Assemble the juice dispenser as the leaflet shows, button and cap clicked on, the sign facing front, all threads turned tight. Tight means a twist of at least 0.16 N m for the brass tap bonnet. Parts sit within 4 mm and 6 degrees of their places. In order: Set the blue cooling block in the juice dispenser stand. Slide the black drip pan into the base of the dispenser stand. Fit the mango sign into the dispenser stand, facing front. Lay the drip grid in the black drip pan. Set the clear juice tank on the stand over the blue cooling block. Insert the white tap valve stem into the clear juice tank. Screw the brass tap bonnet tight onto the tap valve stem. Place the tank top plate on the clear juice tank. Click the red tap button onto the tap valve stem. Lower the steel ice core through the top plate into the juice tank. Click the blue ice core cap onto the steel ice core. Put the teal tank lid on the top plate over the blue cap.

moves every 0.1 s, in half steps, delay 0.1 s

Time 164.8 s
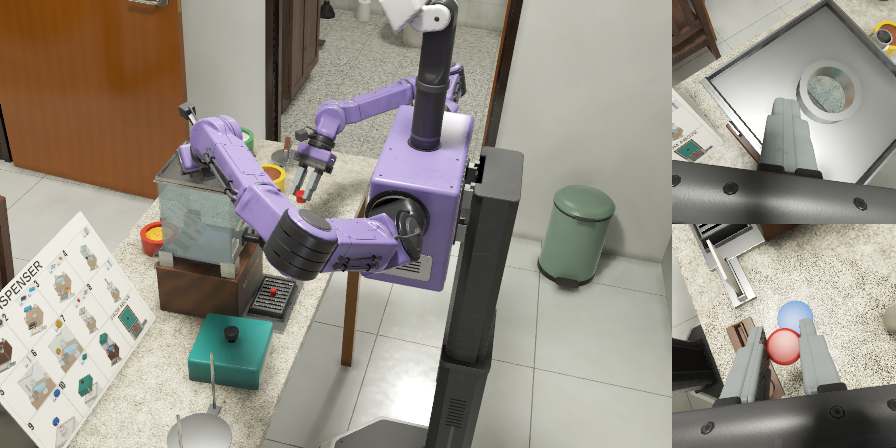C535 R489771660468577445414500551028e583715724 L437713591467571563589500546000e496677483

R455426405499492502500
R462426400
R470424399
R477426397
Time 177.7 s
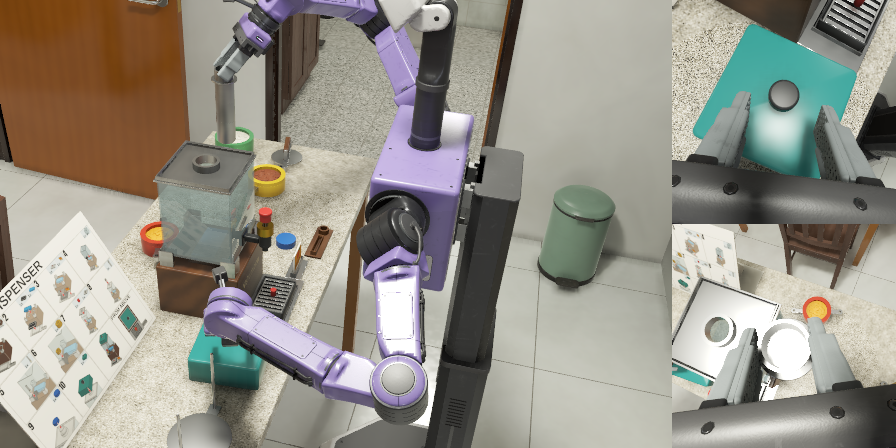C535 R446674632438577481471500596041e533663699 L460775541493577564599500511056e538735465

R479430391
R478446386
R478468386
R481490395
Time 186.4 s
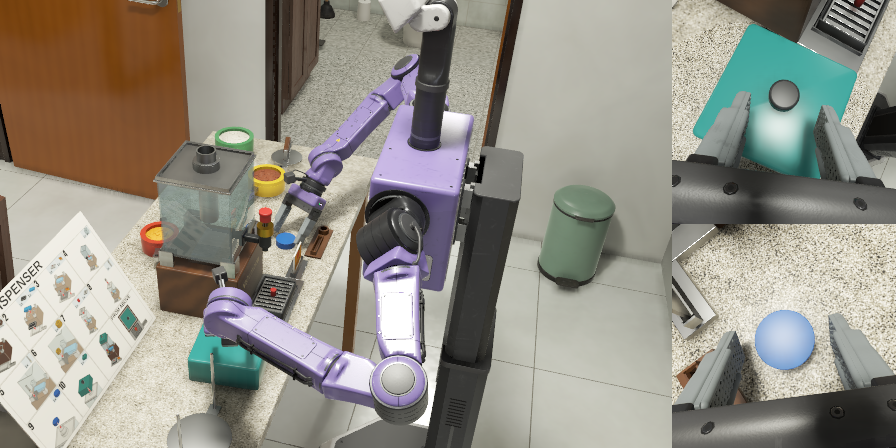C535 R482800653457577453426500567074e559714726 L460775541493577564599500511056e538735465

hold
R498500499
hold
R500500500499500502460
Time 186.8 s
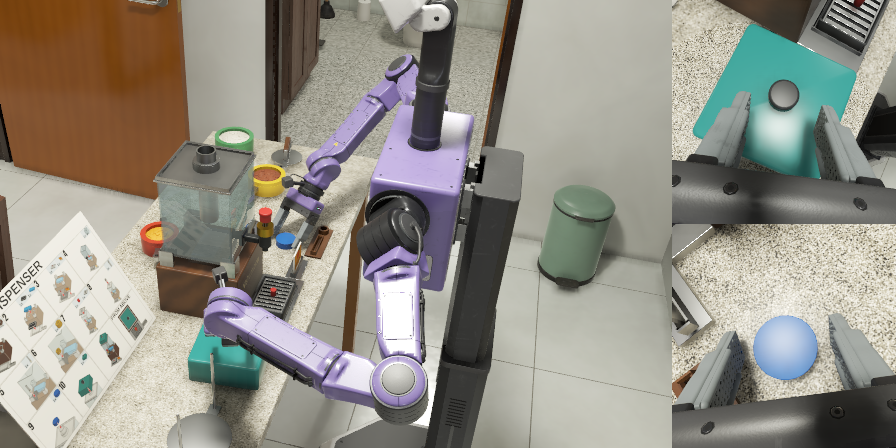C535 R481801652457577453426500568074e558714726 L460775541493577564599500511056e538735465

R500500500499500502460
R502500501500500500460
R500500500500500500490
R500500500500500500490
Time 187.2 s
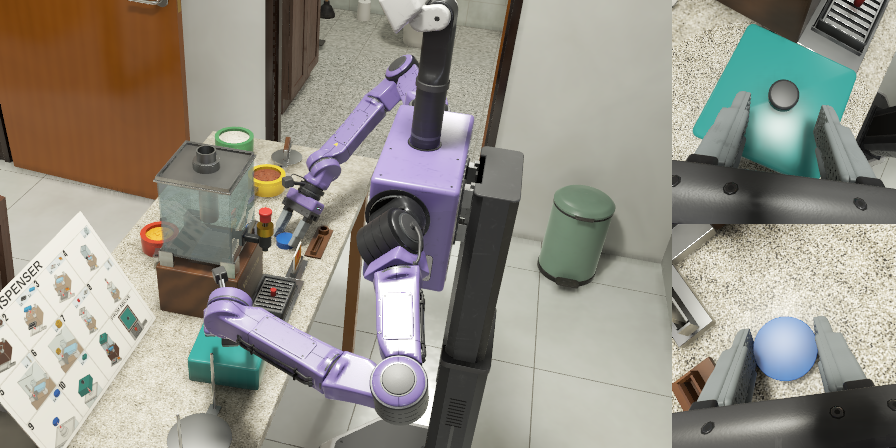C535 R481801652456576453426500568050e558714726 L460775541493577564599500511056e538735465

R500500500500500500490
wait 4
R498474499
R495446496
R485412490500502500500
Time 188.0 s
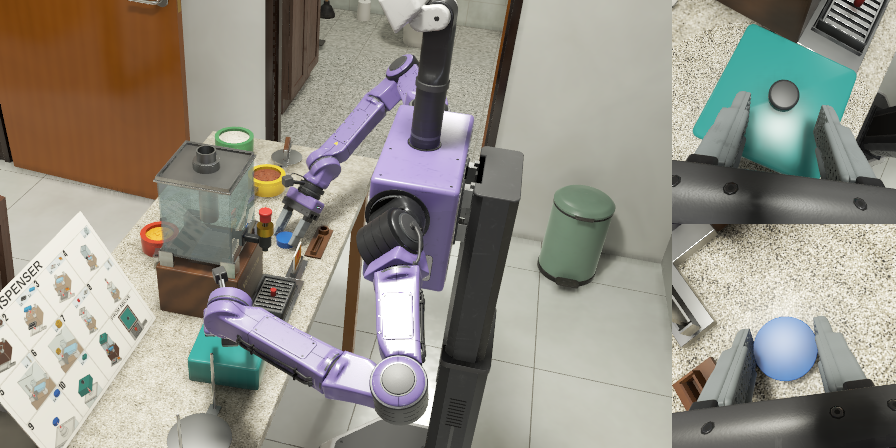C535 R481797652456577453426500568050e560713726 L460775541493577564599500511056e538735465

R474392484
R465380480500504500500
R460378476500504500500
R460378473500506500500e480476499
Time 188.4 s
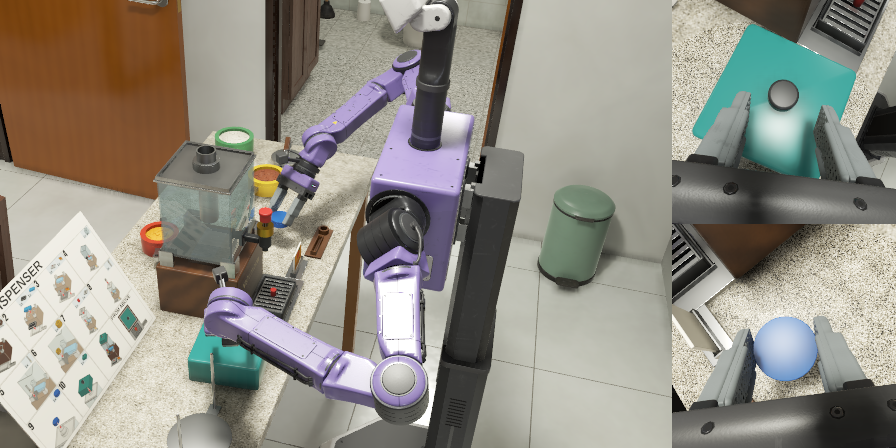C535 R476777649455577454428500569050e561709726 L460775541493577564599500511056e538735465

R461378472500506500500
R462378470500506500500
R462376470499506502500
R462376470499506502500
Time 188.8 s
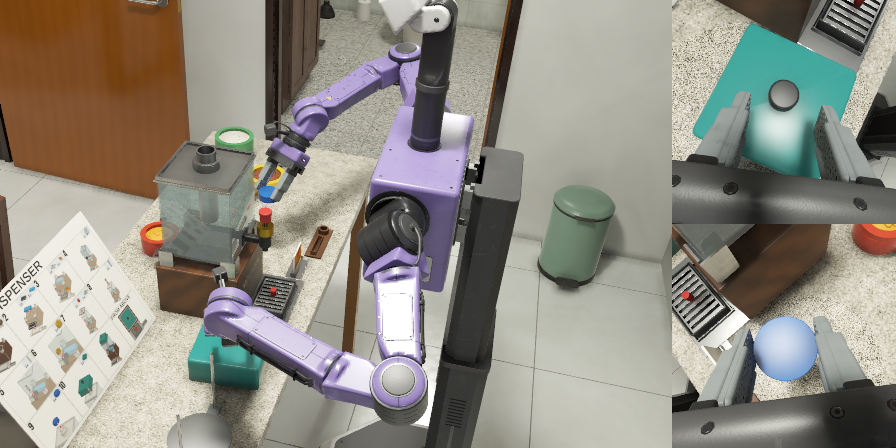C535 R469755644454577456430500572050e555703725 L460775541493577564599500511056e538735465

R465376470499508502500
R467376468500508500500
R466378465500508500500
R463378463500508500500
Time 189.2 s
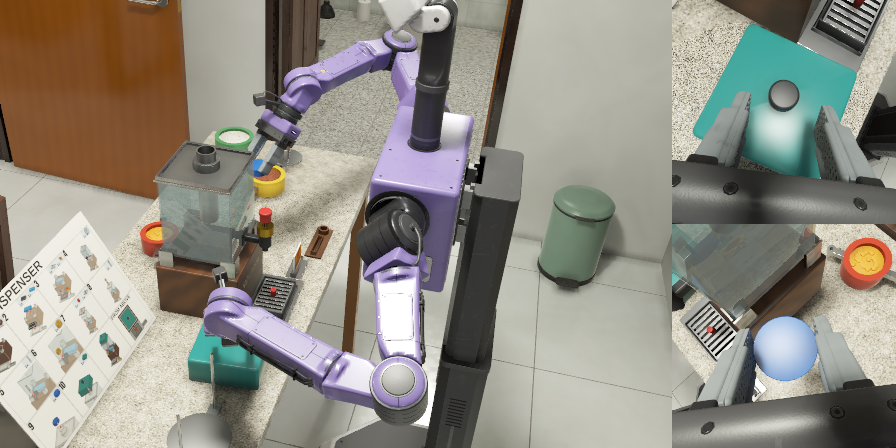C535 R463733638452577458434500575050e548693722 L460775541493577564599500511056e538735465

R463380460500510500500
R460384450499510502500
R459392442499510502500e440438450
R456404427499508502500
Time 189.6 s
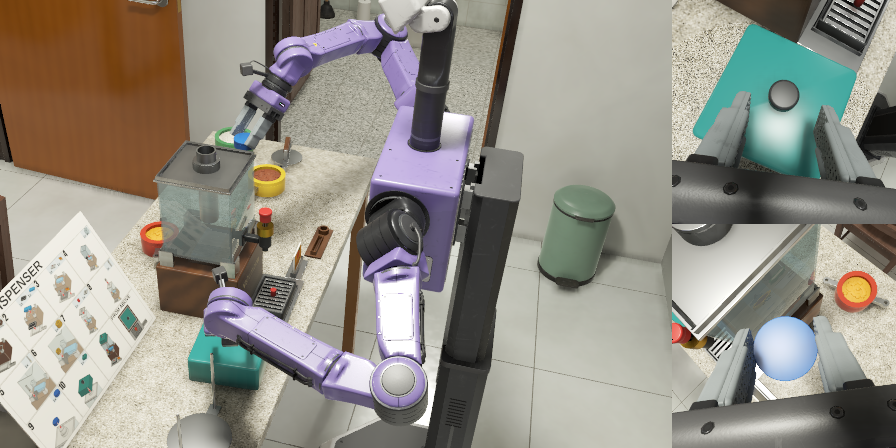C535 R456713630449577461439500579050e538681715 L460775541493577564599500511056e538735465

R452416416500508500500
R449428403500510500500
R449438398499510502500
R452456400500510503500
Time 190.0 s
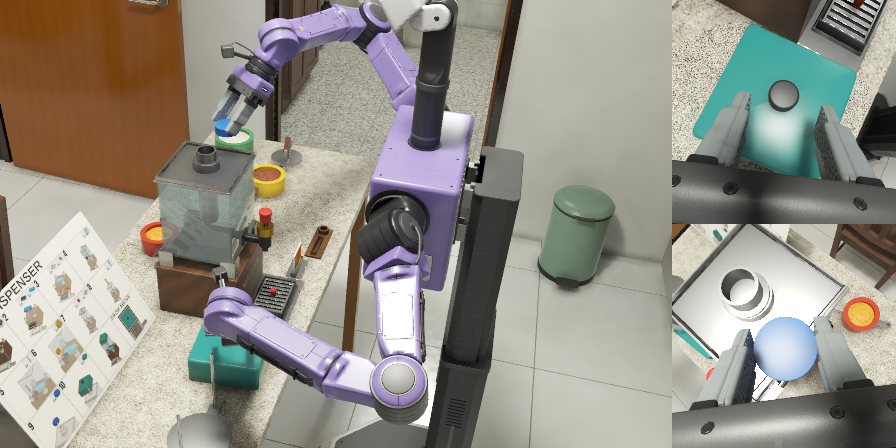C535 R448700617448577463442500582050e529673705 L460775541493577564599500511056e538735465

R457476410500508503500
R469504437
R480526461
R490528487
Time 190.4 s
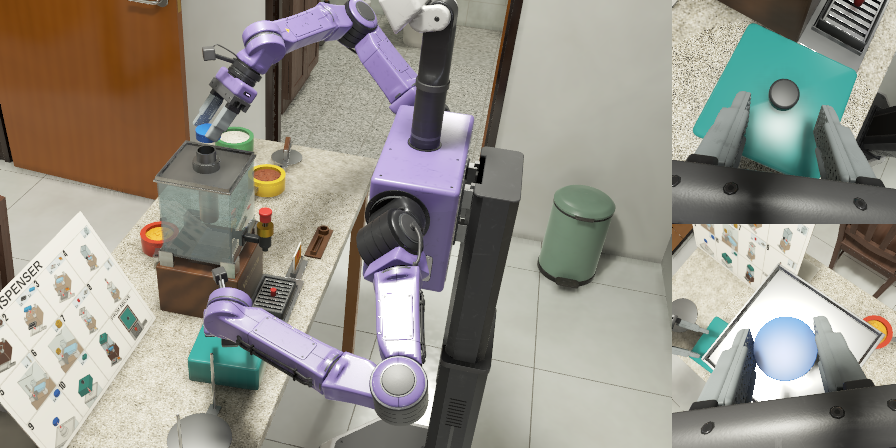C535 R441698601446577466446499584050e518667688 L460775540493577564599500511056e538735465

hold
hold
hold
hold
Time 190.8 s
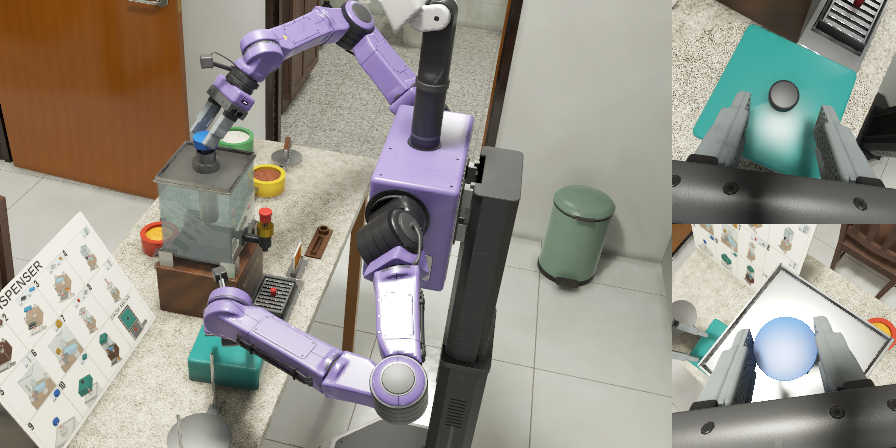C535 R441700601446577466446499584050e517667688 L460775541493577564599500511056e538735465

R500502500
R500506500498502499500
R500510500
R501512498
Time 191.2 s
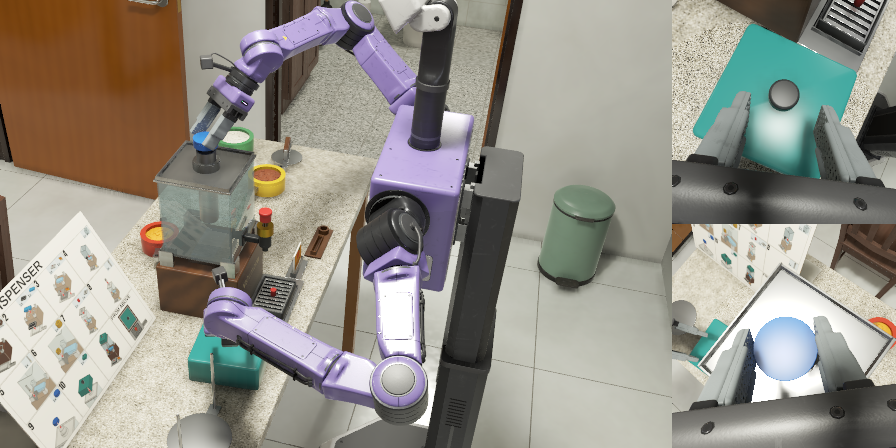C535 R440700600446577466446500584050e517667688 L460775540493577564599500511056e538735465

R501512498
R501512498
R500514500
R500514500
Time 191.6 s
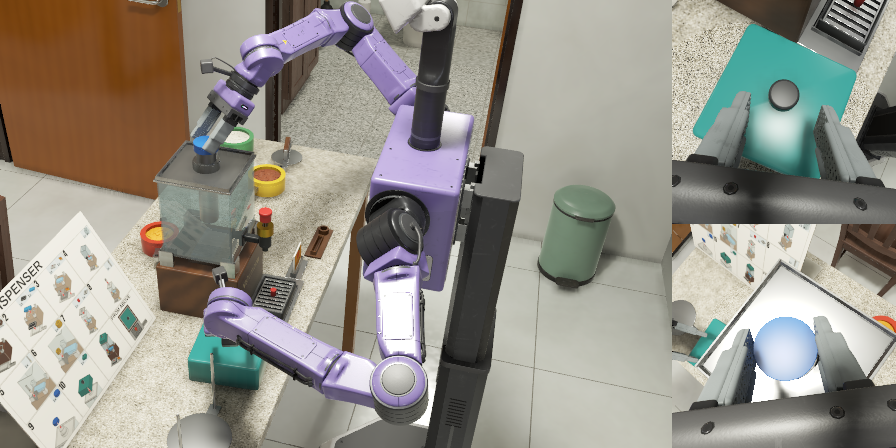C535 R441703600446577466447500585050e517668689 L460775540493577564599500511056e538735465

R499514502
R500500500
hold
hold
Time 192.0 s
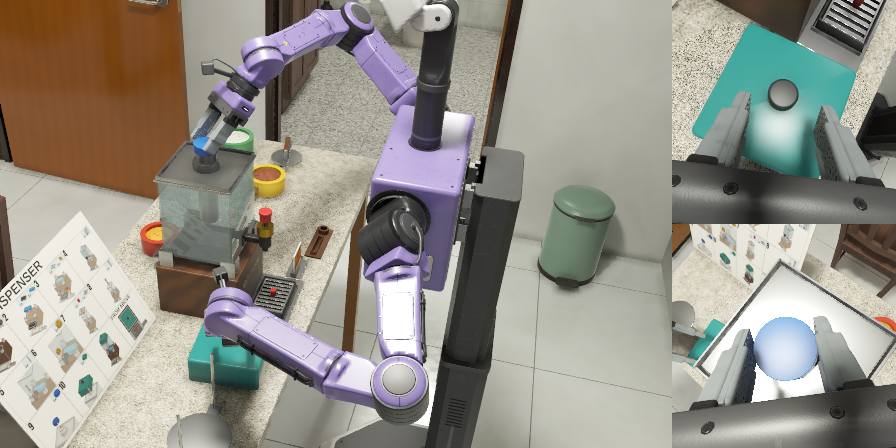C535 R441703600445577466447500585050e517668689 L460775540493577564599500511056e538735465

hold
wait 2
R500494500
R500490500
hold
